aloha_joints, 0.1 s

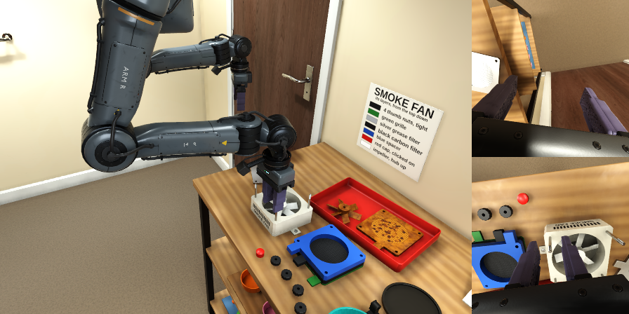R joints -27 6 -13 115 12 -87 -22, 264 -197 920, 0 1 -100, -41 91 1, 34. L joints -31 -8 14 129 5 -97 -21, 240 314 991, 0 0 -100, 0 100 0, 94. Torso joints 727. Base. Camera 89 -836 1482, 10 84 -54, 99 -12 0
[-0.536, -0.136, 0.245, 2.249, 0.093, -1.699, -0.372, 1.00, -0.472, 0.102, -0.235, 2.011, 0.218, -1.524, -0.380, 0.36, 0.727, 0.000, 0.000, 0.000]

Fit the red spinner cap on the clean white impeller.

[-0.536, -0.134, 0.245, 2.249, 0.093, -1.699, -0.370, 1.00, -0.558, 0.008, -0.051, 1.960, 0.133, -1.400, -0.534, 0.36, 0.727, 0.000, 0.000, 0.000]
